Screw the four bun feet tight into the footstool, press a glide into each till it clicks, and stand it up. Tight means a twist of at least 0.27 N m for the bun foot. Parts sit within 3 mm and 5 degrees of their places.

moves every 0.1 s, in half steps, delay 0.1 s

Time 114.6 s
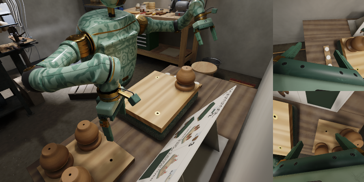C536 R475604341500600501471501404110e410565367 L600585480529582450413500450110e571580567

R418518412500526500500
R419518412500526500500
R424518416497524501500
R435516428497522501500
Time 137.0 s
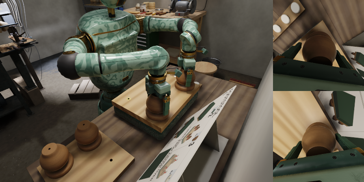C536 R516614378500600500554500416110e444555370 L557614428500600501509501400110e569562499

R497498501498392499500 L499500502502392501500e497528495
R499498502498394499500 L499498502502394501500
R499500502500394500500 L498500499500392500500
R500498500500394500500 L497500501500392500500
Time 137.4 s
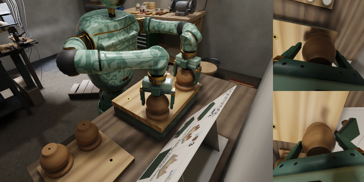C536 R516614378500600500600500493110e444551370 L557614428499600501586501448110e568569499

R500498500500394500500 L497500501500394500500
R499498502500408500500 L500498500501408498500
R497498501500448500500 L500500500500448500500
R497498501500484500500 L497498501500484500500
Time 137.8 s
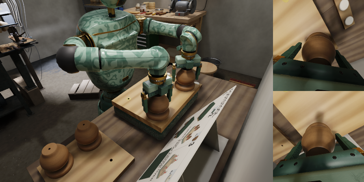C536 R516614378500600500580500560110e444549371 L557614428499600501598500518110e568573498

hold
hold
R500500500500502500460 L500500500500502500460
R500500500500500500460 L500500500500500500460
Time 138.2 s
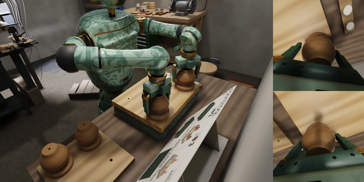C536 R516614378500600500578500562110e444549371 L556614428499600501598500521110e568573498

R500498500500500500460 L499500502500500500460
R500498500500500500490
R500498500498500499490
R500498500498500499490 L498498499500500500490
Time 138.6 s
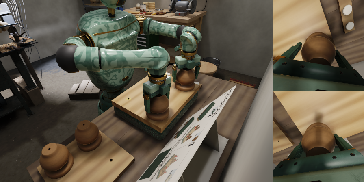C536 R516614378500600500578500562097e444549371 L557614429500600501598500521097e568573498

R500498500500514500500 L498498499500514500490
R500498500500554500500 L498498499500556500490
R500498500500590500500 L498498499500592500500
R500498500500606500500 L498498499500606500500
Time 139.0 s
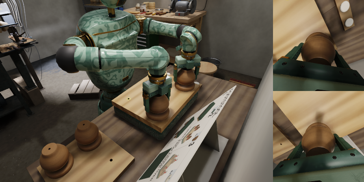C536 R516614378500600500592500539097e444551371 L557614429500600501600500493096e568570499

R500498500502608501500 L496498501500610500500
R500498500502606501500 L496498501500610500500
R498498499500606500500 L496498501500608500500
R498498499499608502500 L493498502500608500500
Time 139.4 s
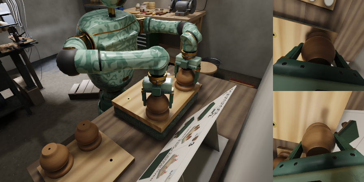C536 R516614378500600500591500459097e444553370 L557614428500600501562501422096e569565499

R498498499502608501500 L493498502500610500500e500486500
R497498501502606501500e499520497 L493498502500610500500
R497498501502608501500 L492498504500610500500
R497498501502608501500 L492498504500610500500
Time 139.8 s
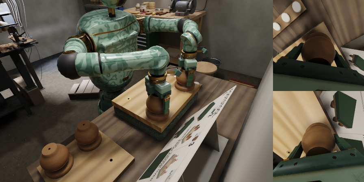C536 R516614378500600499532499405097e444557370 L558614428500600501485501401096e569561499

R497498501504606501500 L492498506500610500500
R497498501504606501500 L492498506500608500500
R497498501504606499500 L493498508501608503500
R497498501503606499500 L493498508502610501500
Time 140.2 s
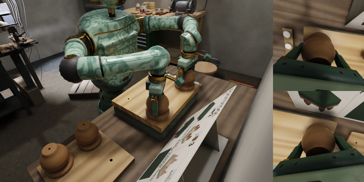C536 R516614378499600499453499412097e444560369 L557614427501600499417500444096e568557499

R497498501503606499500 L495498509502608501500
R497498501503606497500 L495498509502608501500
R497498501503608497500 L497498509502608501500
R497498501501608496500 L497498509500608500500
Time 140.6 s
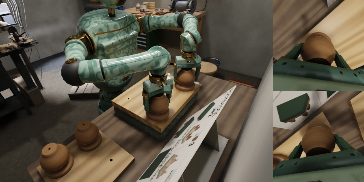C536 R516614378499600500403498474097e445563369 L557614427500600499403500524096e568554499

R499498502501606496500 L499498510500608500500
R499498502501606498500e498530499 L499498508501608498500e499492502
R499498502499608497500 L501498509501610498500e499490502
R499498502499606497500 L502498507501608498500e498490499
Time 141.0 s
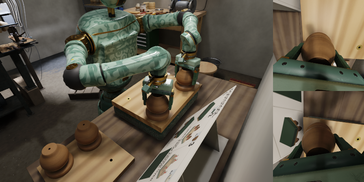C536 R516614378499600501415499553097e445569370 L556614428499600500452500588096e567551500

R499498502499604497500 L502498507501606498500
R499498502498606499500 L503498505499608497500
R500498500500592500500 L503498505498594499500
R500498500500552500500 L503498503498554499500
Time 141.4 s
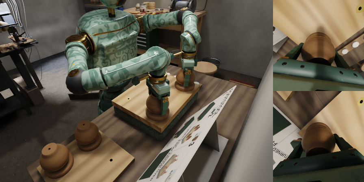C536 R516614378500600500479499598097e446574370 L556614428499600501530500595096e567549499

hold
hold
L499500502500500500500
hold
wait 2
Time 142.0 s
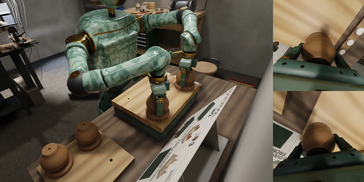C536 R516614378500600500494500600097e446574370 L556614428499600501544500590096e567549499

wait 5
R500498500498500499514 L500500500500500500514
hold
hold
hold
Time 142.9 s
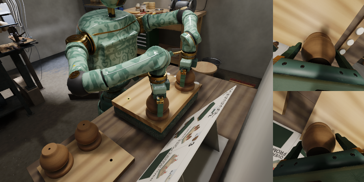C536 R516614378500600500494500600110e446574370 L556614428499600501544500590110e567549499

R499498502500482500500 L499496502500484500500
R499498502500440500500 L499496502498440499500
R499498502500406500500 L501496503500406500500
R499498502500396500500 L502498501500394500500
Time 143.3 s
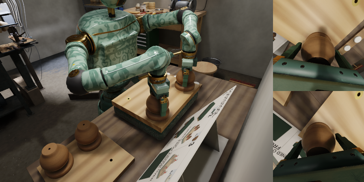C536 R516614378500600500455500589110e445571370 L556614428499600500506500600110e567550500

R498500499500394500500 L500500500500392500500
R498500499500394500500 L497500501500392500500
R499498502499394497500 L499498502500392500500
R499498502499394497500 L500498500500392500500
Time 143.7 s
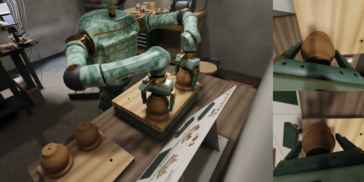C536 R516614378500600500404500528110e444566369 L557614428499600500430499571110e568552500

R499498502500394500500 L500500500500392500500
R500498500500392500500 L497500501500392500500
R499498502498394499500 L499498502500392500500
R497498501498394499500 L499498502500392500500e504522501
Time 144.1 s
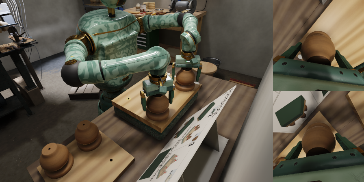C536 R516614378500600500414500449110e444562369 L557614428500600500400500497110e568554500

R498498499500394500500 L499498502500392500500
R500500500500394500500 L499500502500392500500
R499498502501394498500 L498500499500392500500
R499498502501394498500 L497500501500392500500
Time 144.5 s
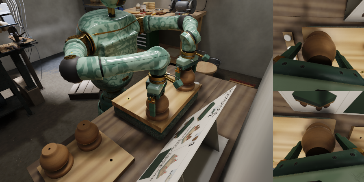C536 R516614378499600500468500405110e444559369 L557614428500600500427500431110e569558500

R498498499498394499500 L499498502502394501500
R498500499498392499500 L499498502502394501500
R499498502500394500500 L498500499500392500500
R499498502500394500500 L498500499500392500500
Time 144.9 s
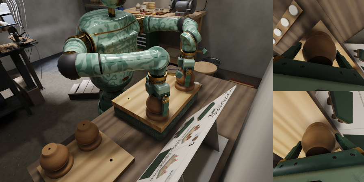C536 R516614378500600500548500412110e444555370 L557614428500600501501501400110e569561500

R499498502500394500500 L499500502500392500500
R499498502501394498500 L499500502500392500500
R500498500501394498500 L499498502500394500500
R498500499498392499500 L499498502502392501500
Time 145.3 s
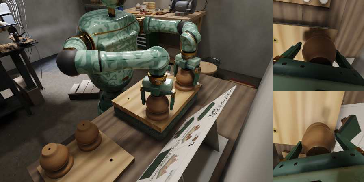C536 R516614378500600500599500484110e444552370 L557614428500600500581501441110e569567499

R499498502498394499500 L499500502502392501500
R499498502500394500500 L497500501500392500500e496530494
R499500502500410500500 L497500501500410500500
R499500502500452500500 L500500500500452500500
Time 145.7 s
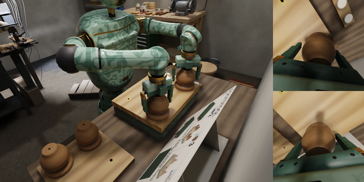C536 R516614378500600500582500558110e444550371 L556614429499600501599501515110e568572499

R500498500 L500498500
hold
R498498499500500500500
hold
hold
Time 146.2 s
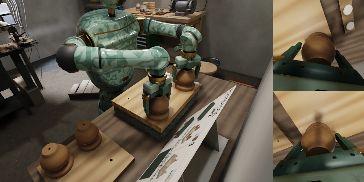C536 R516614378500600500578500562110e444549371 L557614428499600501598501520110e568572499

R499498502500500500460 L497500501500500500460
R499498502500500500460 L497500501500500500460
R499500502500500500490 L499498502500500500460
R499500502498500499490 L497498501500500500490
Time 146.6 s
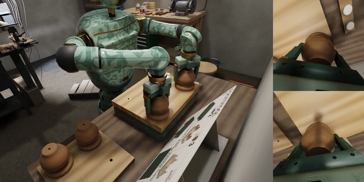C536 R516614378500600500578500562097e444549371 L557614428499600501598501520097e568572499

R499500502500518500490 L497498501500518500490
R499500502500560500500 L497498501500560500490
R499500502500592500500 L497498501500594500500
R499500502500604500500 L497498501500606500500
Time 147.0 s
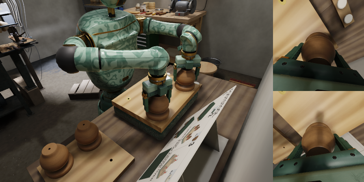C536 R516614378500600500596500527097e444550371 L557614429499600501598501481097e568570499

R499500502502606501500 L496498501500610500500
R499498502502608501500 L496498501500610500500
R499498502502608501500 L494498500500610500500
R499498502502606501500 L493498502500610500500
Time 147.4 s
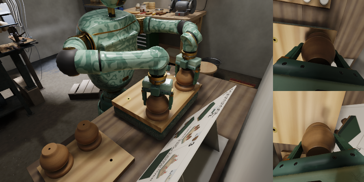C536 R516614378501600500585499448097e444553370 L557614428500600501552501415097e569564499

R499498502501606503500 L493498502500610500500
R499498502501606503500e501520498 L492498504500610500500
R499498502502606501500 L492498504498610499500
R497498501504608501500 L490498505500610500500
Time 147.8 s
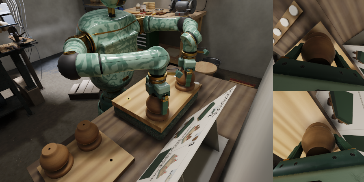C536 R516614378500600499521499402097e444557370 L558614428501600501473501404097e568559499

R497498501504608499500 L492498506499610502500
R497498501504608499500 L491498508499610502500e503492505
R499498502504606499500 L491498508499608502500
R499498502503606499500 L493498508501608503500
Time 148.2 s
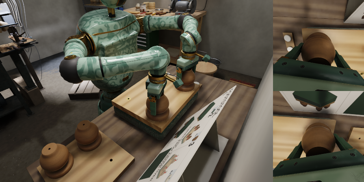C536 R516614378499600499443498418097e444560369 L557614427501600500411501455097e568557499

R499498502503606497500 L495498509501608503500
R500498500503608497500 L495498509502610501500
R500498500503608497500 L497498509502610501500
R500498500501608496500 L497498509500608500500
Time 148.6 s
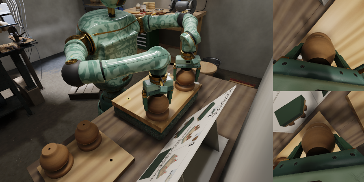C536 R516614378498600500401498486097e445564369 L556614427500600499407500536097e568553499

R500498500499606496500 L499498508500608500500
R500498500499606497500 L499498508503608499500
R500498500499606497500 L501498509501608498500
R500498500499606497500 L502498507500608500500
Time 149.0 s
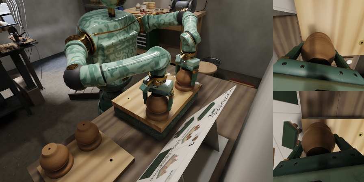C536 R516615378499600500422499563097e445568369 L556614428499600500463500593097e567551500

R500498500499606497500 L502498507501608498500
R500498500499606497500 L503498505501608498500
R500498500498590499500 L503498503500592500500
R500498500498548499500 L503498503500550500500
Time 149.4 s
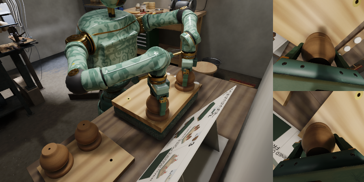C536 R516615378500600501487499599097e445573370 L556614428499600500538500592097e567548499

hold
hold
R500498500498500499514 L502498501501500498514
hold
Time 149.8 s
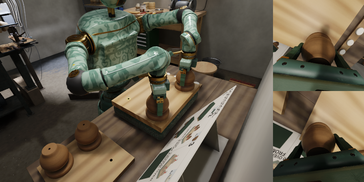C536 R516615378500600500494500600110e445573370 L556614428499600500544500590109e566548499

L501498503500500500500
R497498501500500500500 L499498502
R499498502500496500500 L499498502500498500500
R499500502500462500500 L497498501500462500500
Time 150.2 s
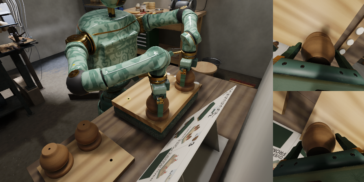C536 R516614378500600500493500600110e445573370 L556614428499600500544500590110e567548499

R499500502500420500500 L500500500500418500500
R500498500498400499500 L500500500500398500500e504516499
R500498500498394499500 L500498500500394500500
R499498502500394500500 L499498502500392500500
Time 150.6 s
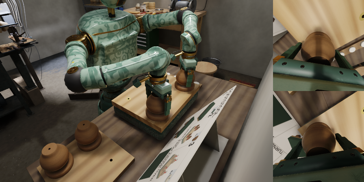C536 R516615378500600500430500571110e445569369 L557614428499600500475500597110e567551500

R497498501500394500500 L497498501500392500500
R497498501500394500500 L499500502500392500500
R499498502500394500500 L499500502500392500500
R500498500499394497500 L499500502500392500500
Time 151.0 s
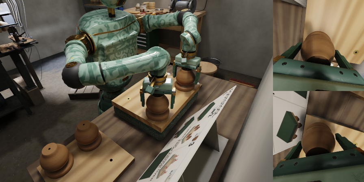C536 R516615378499600500400499498110e445564369 L556614428499600500411499547110e568553500

R500498500499394497500 L499498502500392500500
R497498501500394500500 L500498500500394500500
R499498502500394500500 L500500500500392500500
R499500502498394499500 L497500501500392500500e503522499
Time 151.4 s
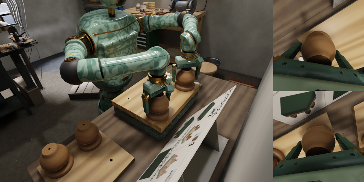C536 R516615378500600500433500426110e444560369 L557614428500600500406499466110e568555500

R500498500498394499500 L497498501500392500500
R499498502500394500500 L499498502502392501500
R499498502501392498500 L499498502502392501500
R500498500501392498500 L498500499500392500500
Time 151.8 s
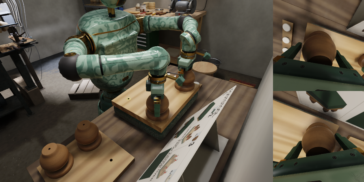C536 R516615378500600500509500400110e444556370 L556614429500600500461500408110e569560500

R498498499500394500500 L499500502501394498500
R499498502498394499500 L499500502500394500500
R499500502498394499500 L497498501500392500500
R499500502500394500500 L499498502502392501500
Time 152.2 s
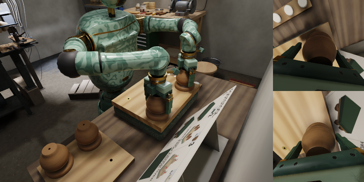C536 R516615378500600500579500438110e444553370 L556614429500600500541500409110e569563500

R500498500500394500500 L500500500500392500500
R498498499500394500500 L500500500500392500500
R497498501500394500500 L499500502500394500500e497528495
R499498502500394500500 L497500501500394500500
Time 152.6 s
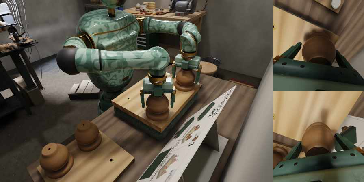C536 R516615378500600500599500515110e444551371 L557614429499600501595501469110e569568499

R499498502498398499500 L497500501500396500500
R500498500500430500500 L499498502502428501500
R498500499500472500500
L498498499500496500500
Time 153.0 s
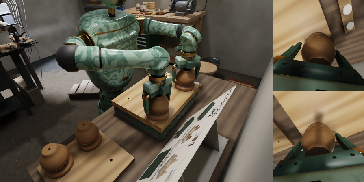C536 R516614378500600500578500562110e445549371 L556614429499600501598501521110e568572499

hold
R499498502
R499498502500500500460 L499500502500502500460
R499498502500500500460 L499500502500502500460
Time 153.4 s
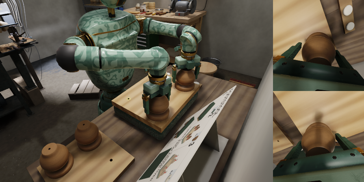C536 R516615378500600500578500562097e444549371 L556614429499600501598501520108e568572499

R499498502500500500460 L500498500500500500460
R499498502500500500490 L497498501500500500490
R499498502500504500490 L497498501500502500490
R499498502500536500490 L497498501500534500490
R499498502500574500500 L497498501500576500500
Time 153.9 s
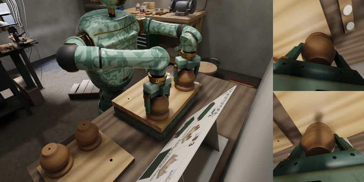C536 R516615378500600500581500558097e444549371 L557614429499600501599501517097e568571499

R499498502500594500500 L497498501500598500500
R499498502500600500500 L496498501500602500500
R499498502502600501500 L496498501500602500500
R499498502502600501500 L494498500500604500500
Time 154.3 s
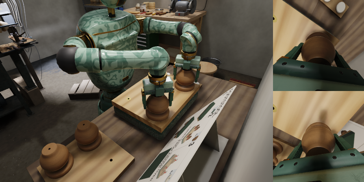C536 R516615378500600500600500491097e444552370 L557614429500600501585501448097e569566499

R499498502500598500500e503522497 L493498502500604500500
R499498502500598500500 L493498502500602500500
R499498502502600501500 L493498502500602500500
R499498502502600501500 L491498503499604502500
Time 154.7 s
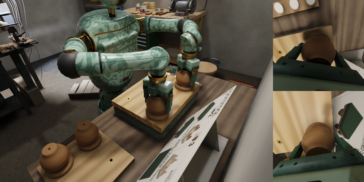C536 R516615378500600500566500425097e444555370 L557614428500600501524501403097e569561499

R499498502502600501500 L491498503499604502500
R499498502502600501500 L490498505500602500500
R499498502502600501500 L492498506500602500500
R499498502503600499500 L492498506499602502500e501492503
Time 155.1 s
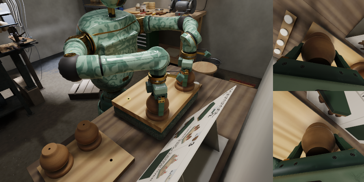C536 R516615378500600499495499400097e444558369 L557615428501600500449501414097e568557499

R499498502503600499500 L491498508501602503500e501494504
R499498502503598499500 L491498508501602503500
R499498502503598499500 L493498508502602501500
R500498500503600499500 L493498508502602501500
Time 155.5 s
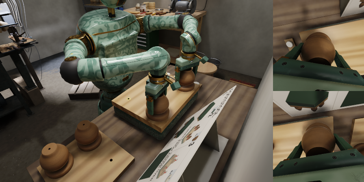C536 R516615378499600499427499431097e444561369 L557615427500600500403500474097e568555499

R500498500503600499500 L495498509502602501500
R500498500501600498500 L495498509500602500500
R500498500501600498500 L497498509500602500500
R500498500499600497500 L497498509503602499500
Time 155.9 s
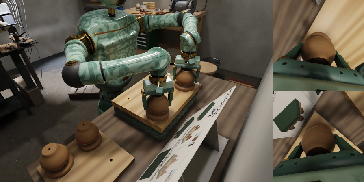C536 R516615378499600500400499501097e445565369 L556615427499600499413500549097e568553500

R500498500499600497500 L499498508501602498500
R500498500501598498500 L499498508500602500500
R500498500501600498500 L500498506500602500500
R500498500500598500500 L500498506501600498500
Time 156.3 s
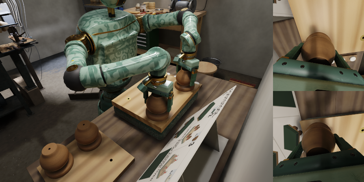C536 R516615378500600501429499570097e445570370 L556615428499600500473500596097e567550499

R500498500500588500500 L501498504501590498500
R500498500500574500500 L501498504500574500500
R500498500500552500500 L501498504500554500500
R500498500500534500500 L501498503500536500500
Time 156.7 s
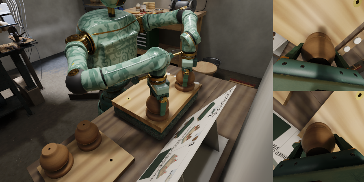C536 R516615378500600500482500598097e445573370 L556615428499600500532500595097e567549499

R500498500500520500500 L501498503500520500500
L501498503498510499500
hold
hold
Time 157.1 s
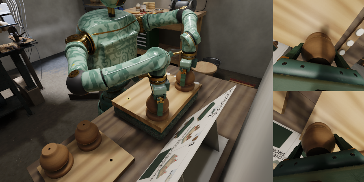C536 R516615378500600500492500600097e445573370 L556615428499600500543500590097e566548499

R500498500500504500514 L501498503500504500514
hold
R500498500500502500500
hold
